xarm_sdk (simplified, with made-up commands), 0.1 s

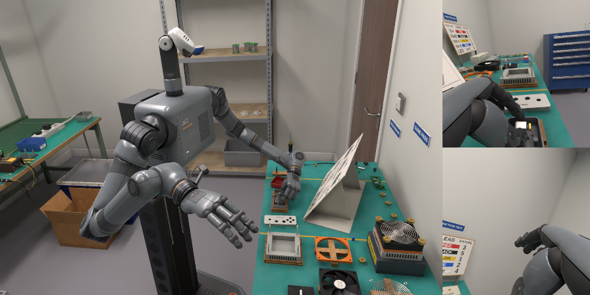R 499 -417 442, 68 -2 -74, 66 -42 62, 96, tips 17 -13 122, 29 106 123, 6 107 125, -18 107 121. L 365 263 42, -32 -50 -80, -60 77 -24, 2, tips 16 -33 123, 25 -59 125, 6 -44 68, -13 -42 60. Base. Camera 759 -889 910, -46 77 -44, 87 48 -8
right.set_servo_cartesian([499.0, -416.6, 441.8, 139.7, -15.6, 70.4])
right.set_gripper_position(850)
right.move_thumb(16.9, -12.7, 121.9)
right.move_index(29.1, 106.0, 123.5)
right.move_middle(5.6, 107.0, 124.6)
right.move_ring(-18.0, 106.8, 121.1)
left.set_servo_cartesian([364.8, 262.5, 42.1, -163.6, -33.2, -151.1])
left.set_gripper_position(17)
left.move_thumb(16.3, -33.4, 123.2)
left.move_index(24.6, -59.2, 124.9)
left.move_middle(5.6, -44.4, 67.6)
left.move_ring(-13.4, -41.6, 59.5)
base.move(0.0, 0.0, 0.0)

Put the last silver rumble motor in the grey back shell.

right.set_servo_cartesian([499.4, -416.4, 441.7, 139.7, -15.5, 70.4])
right.move_index(29.1, 105.9, 123.5)
left.set_servo_cartesian([365.9, 261.5, 36.0, -163.5, -33.2, -151.0])
left.set_gripper_position(3)
left.move_thumb(17.1, -37.4, 122.2)
left.move_index(24.6, -55.2, 123.7)
left.move_middle(5.6, -44.4, 67.7)
left.move_ring(-13.5, -41.5, 59.6)
